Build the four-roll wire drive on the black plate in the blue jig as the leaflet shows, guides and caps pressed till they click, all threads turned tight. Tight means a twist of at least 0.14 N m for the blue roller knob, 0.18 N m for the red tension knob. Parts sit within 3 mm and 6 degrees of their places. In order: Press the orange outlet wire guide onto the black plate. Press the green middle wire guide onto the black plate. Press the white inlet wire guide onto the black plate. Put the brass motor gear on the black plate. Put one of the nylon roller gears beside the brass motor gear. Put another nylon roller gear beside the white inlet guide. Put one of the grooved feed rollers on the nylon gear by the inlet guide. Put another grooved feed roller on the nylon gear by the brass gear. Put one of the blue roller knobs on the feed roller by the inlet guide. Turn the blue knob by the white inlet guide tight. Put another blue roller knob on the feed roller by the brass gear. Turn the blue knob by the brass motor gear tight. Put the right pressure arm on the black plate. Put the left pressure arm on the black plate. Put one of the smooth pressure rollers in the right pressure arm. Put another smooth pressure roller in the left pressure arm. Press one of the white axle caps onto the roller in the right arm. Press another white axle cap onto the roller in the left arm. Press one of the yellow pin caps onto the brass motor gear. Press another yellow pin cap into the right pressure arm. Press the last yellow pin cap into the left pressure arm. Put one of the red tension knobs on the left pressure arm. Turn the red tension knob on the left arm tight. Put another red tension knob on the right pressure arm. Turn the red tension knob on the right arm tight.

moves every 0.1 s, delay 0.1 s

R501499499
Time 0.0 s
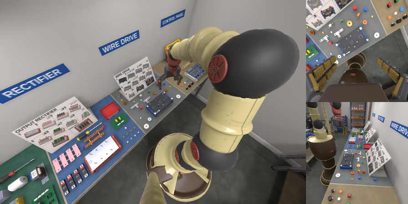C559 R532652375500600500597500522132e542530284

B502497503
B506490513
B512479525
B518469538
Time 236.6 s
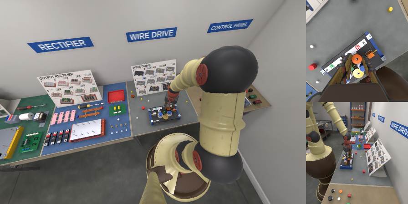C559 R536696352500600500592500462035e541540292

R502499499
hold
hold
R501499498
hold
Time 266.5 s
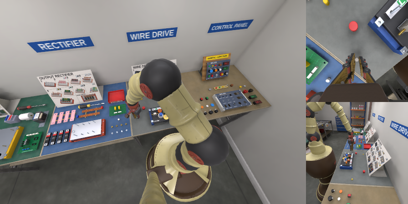C559 R468707337499600500584501446013e508550296

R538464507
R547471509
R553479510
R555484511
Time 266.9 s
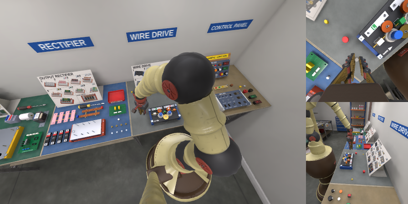C559 R484693340498600500584501446014e521541289

R555490511
R553494511
R547498509
R540500508
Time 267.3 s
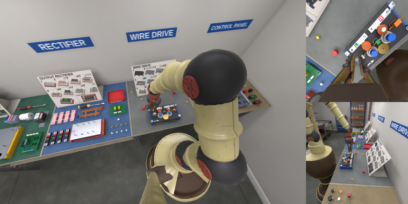C559 R505690345498600500584501446013e531538286

R530504505
R520506504
R510507501
R504505500501500499500
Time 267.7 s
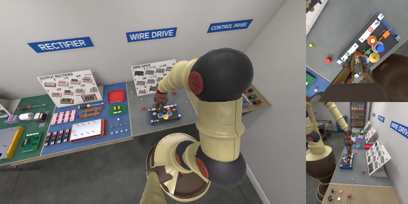C559 R516692347499600500584500446013e535538287

R501503499
R501501499
hold
hold
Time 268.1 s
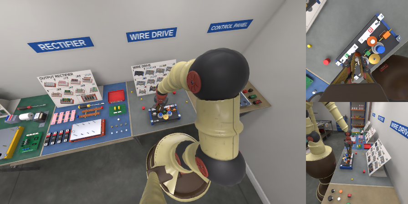C559 R516694347500600500584500446013e535539289

R501499500
hold
hold
R501502499
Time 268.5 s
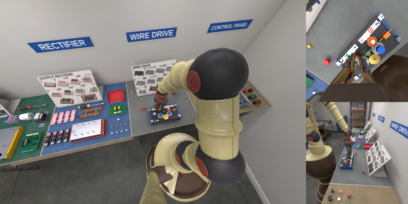C559 R516694347500600500584500446013e535539289

R501505500
R501506500
R501506500
R501506499
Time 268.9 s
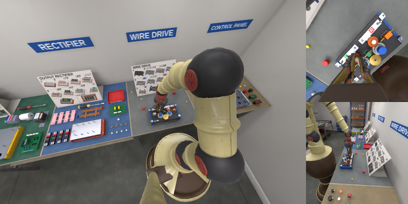C559 R516696348500600500584500446013e534540291

R501505499
R501507500
R501508500
R501509499
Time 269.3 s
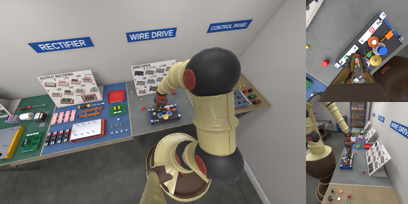C559 R516697348500600500584500446013e533541293

R501508499
R500505499
R500502499
R500501499
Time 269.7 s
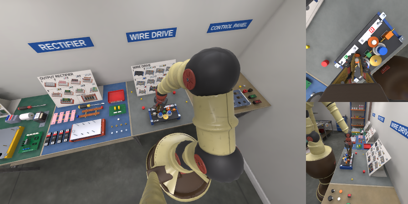C559 R516697348500600500584500446012e533541293

R501500499
hold
hold
R501498499
hold
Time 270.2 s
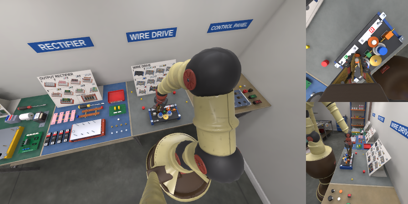C559 R516697348500600500584500446012e534541292

hold
hold
R501498499500500500510
R501498499500500500507
hold
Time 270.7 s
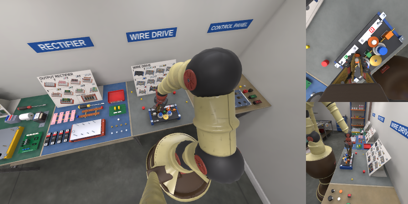C559 R516697347500600500584500446012e534541291

hold
hold
hold
R501496499
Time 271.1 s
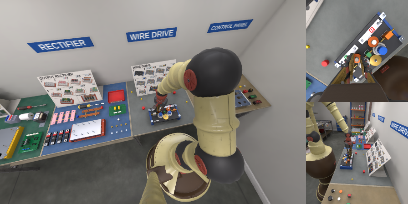C559 R516697347500600500584500446020e534541291

R501488499
R498483502
R492485508
R483491516500497500500
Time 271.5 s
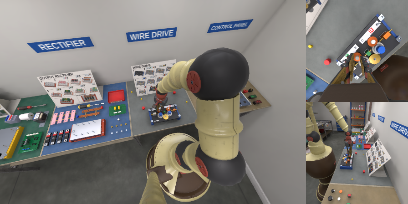C559 R515693348500600501584500446020e535539289

R472498526500493500500
R465502533500490501500
R462505535500489501500
R463507534500488501500
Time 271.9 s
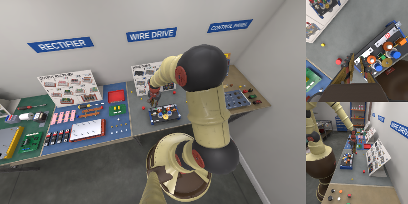C559 R503692360500600500589500455020e529542296

R463509533500486501500
R464510533501486501500
R464512534501487501500
R466515531501488501500
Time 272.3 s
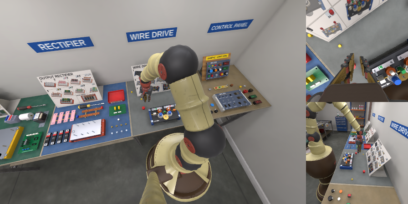C559 R487697374501600500596499473020e520549308

R470517528501490501500
R476517522501493501500
R484516516501496501500
R491514510
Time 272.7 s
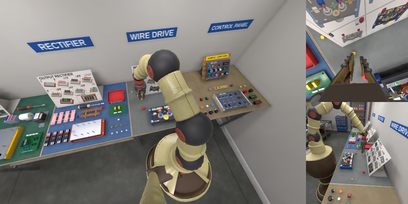C559 R476705385501600499599499486020e512559319

R496510504
R499506501
hold
hold
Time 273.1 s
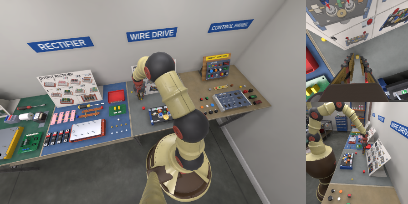C559 R473709387500600500599500486020e509563323

hold
R501499499500500500509
hold
hold
hold
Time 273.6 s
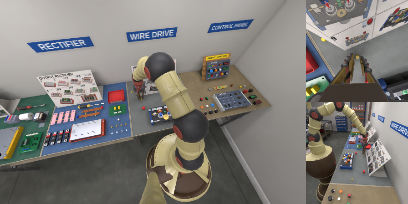C559 R473709387500600500599500486021e509564323

hold
hold
R501501499
R501508499
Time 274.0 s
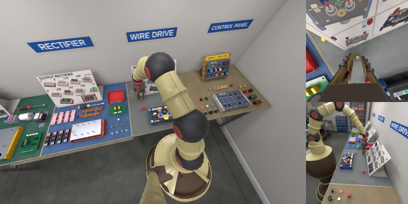C559 R473709387500600500599500486029e509564323

R502514498
R502512498
R501506499
hold
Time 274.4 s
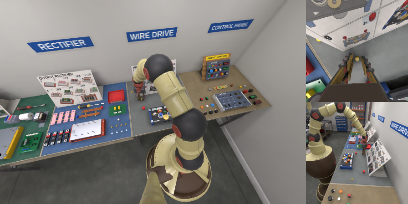C559 R474715387500600500599500486029e508566325

R501499499
hold
hold
R501498500500500500490
R501498500500500500490
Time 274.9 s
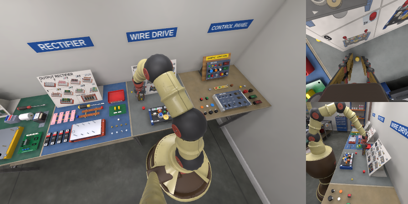C559 R473715387500600500599500486029e507567325

R501499499500500501478
hold
hold
hold
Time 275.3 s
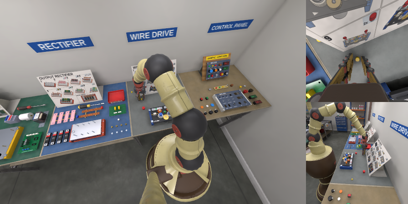C559 R473715387499600500599501486028e508567325

hold
hold
hold
hold
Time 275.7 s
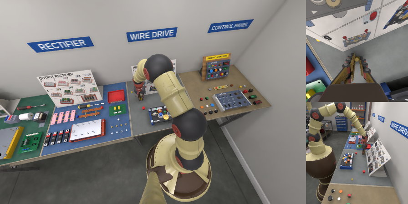C559 R473715387500600500599500486014e508567325

hold
hold
R503488498
R507477494
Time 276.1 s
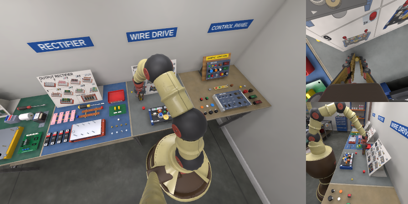C559 R473715387499600500599501486013e508567325

R516469486
R525469476
R532471470
R535474468
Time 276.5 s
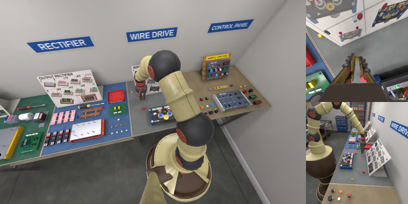C559 R479705381499600501599501486013e514558317

R536478467
R536480467
R537482466
R538483465
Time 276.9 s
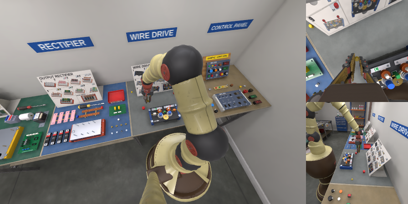C559 R493695368499600501599501486013e523547304

R538485464
R539486464
R539489464
R539493464
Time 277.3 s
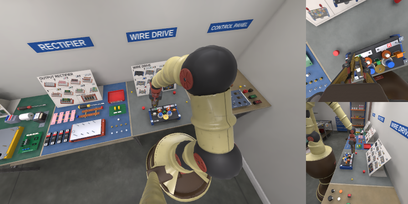C559 R508689354499600501599502486013e533539290

R537498465
R535502468
R529508474
R522514480
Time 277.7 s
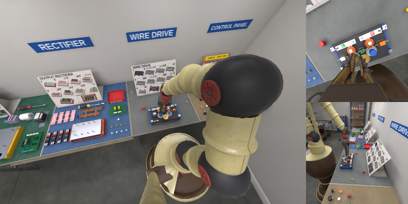C559 R523688340499600501599502486013e539535278

R514517488
R507515494500500499500
R503510497
R501506498
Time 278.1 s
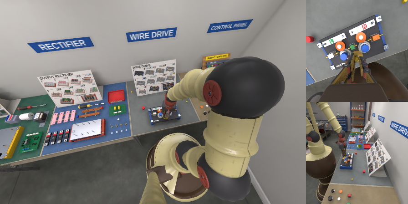C559 R529695334499600500599501486013e540537279

R501503499
R501501499
R501500499
hold
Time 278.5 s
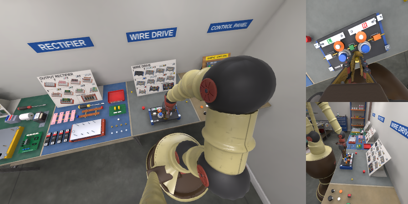C559 R529697334500600500599500486013e540538281

hold
hold
R501502500
R501505499
R501506499
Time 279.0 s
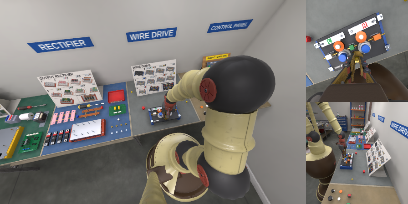C559 R529697334500600500599500486013e540538282

R501505499
R501505500
R501505500
R502507500
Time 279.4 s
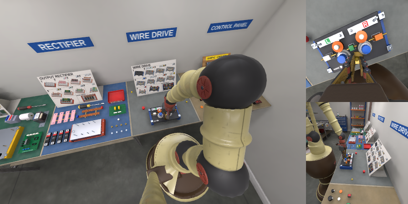C559 R529700334500600500599500486013e539539284

R502508500
hold
hold
R501505499
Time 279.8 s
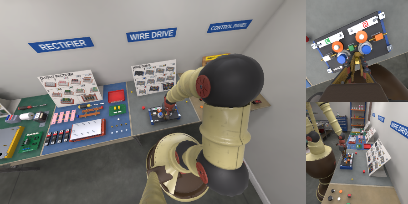C559 R529700335500600500599500487013e539539286

R501502499
R501499499
R501497499
hold
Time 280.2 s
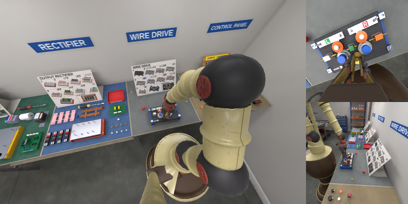C559 R529700334500600500599500487013e539539284

hold
R501498498
hold
hold
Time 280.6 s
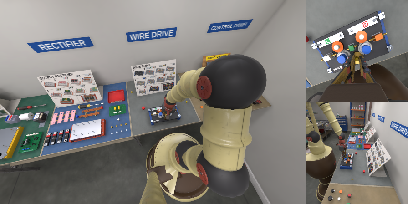C559 R529700334500600500599500486013e539539284

hold
R501498499500500500510
hold
hold
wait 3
